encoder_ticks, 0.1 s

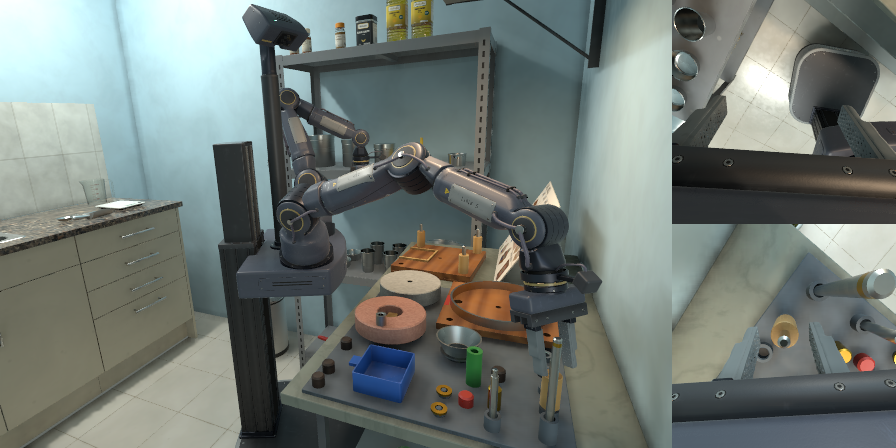R joints 22 61 -63 44 38 62 14, 509 -678 108, 8 -24 -97, -95 -31 0, 48. L joints -12 -16 -27 129 -30 63 4, 252 334 213, 0 0 -100, 7 -100 0, 110. Torso joints 548. Base. Camera 180 -1244 503, -2 97 -25, 100 1 -5
2299,2743,1329,2543,2482,2759,2202,48,1907,1871,1740,3517,1708,2763,2088,110,548,0,0,2048

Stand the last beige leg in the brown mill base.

2308,2766,1342,2549,2487,2730,2201,48,1907,1871,1740,3517,1708,2762,2088,110,548,0,0,2048
